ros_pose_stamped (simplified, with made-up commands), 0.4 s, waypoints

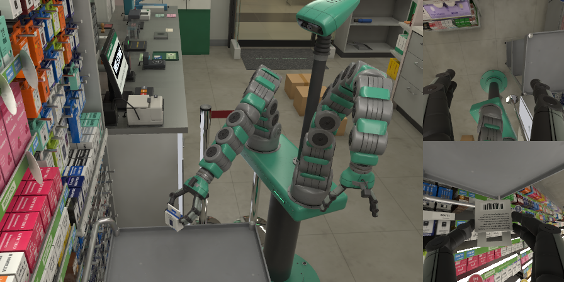R 671 314 1021, 76 35 -55, -42 91 0, 57, tips 0 -37 145, 12 37 146, -12 37 146. L 229 614 1161, 0 0 -100, 91 -41 0, 126, tips 0 75 145, 12 -74 147, -12 -74 147. Camera 974 1316 1953, -33 -79 -52, -93 37 3
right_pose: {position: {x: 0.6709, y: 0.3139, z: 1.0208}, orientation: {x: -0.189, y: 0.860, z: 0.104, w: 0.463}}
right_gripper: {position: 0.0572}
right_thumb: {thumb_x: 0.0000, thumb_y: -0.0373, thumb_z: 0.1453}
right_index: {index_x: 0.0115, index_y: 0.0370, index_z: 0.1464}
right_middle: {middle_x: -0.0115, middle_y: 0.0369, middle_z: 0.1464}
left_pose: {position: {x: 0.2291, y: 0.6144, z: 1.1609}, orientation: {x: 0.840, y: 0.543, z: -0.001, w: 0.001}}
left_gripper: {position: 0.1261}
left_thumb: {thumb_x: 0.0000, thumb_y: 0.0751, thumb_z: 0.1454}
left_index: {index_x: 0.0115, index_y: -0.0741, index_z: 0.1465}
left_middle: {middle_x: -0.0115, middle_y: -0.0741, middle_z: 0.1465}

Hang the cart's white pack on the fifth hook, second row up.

right_pose: {position: {x: 0.7068, y: 0.1913, z: 1.1109}, orientation: {x: -0.076, y: 0.872, z: 0.041, w: 0.482}}
right_gripper: {position: 0.0427}
right_thumb: {thumb_x: 0.0000, thumb_y: -0.0280, thumb_z: 0.1438}
right_index: {index_x: 0.0115, index_y: 0.0294, index_z: 0.1455}
right_middle: {middle_x: -0.0115, middle_y: 0.0294, middle_z: 0.1455}
left_pose: {position: {x: 0.2293, y: 0.6143, z: 1.1609}, orientation: {x: 0.840, y: 0.543, z: -0.001, w: 0.001}}
